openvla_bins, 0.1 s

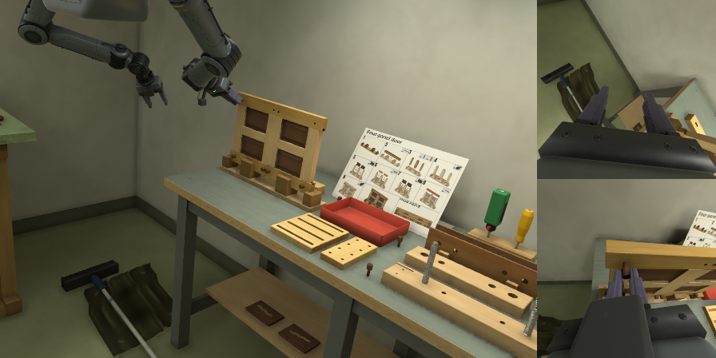R -125 -307 1795, 65 42 64, 71 -2 -71, 14. L -463 -319 1916, 15 57 81, 98 -17 -6, 58. Base. Camera 1452, 12 -93 -34

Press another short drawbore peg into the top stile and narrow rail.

129 128 129 128 128 128 0 128 128 128 128 128 128 156 128 128 128
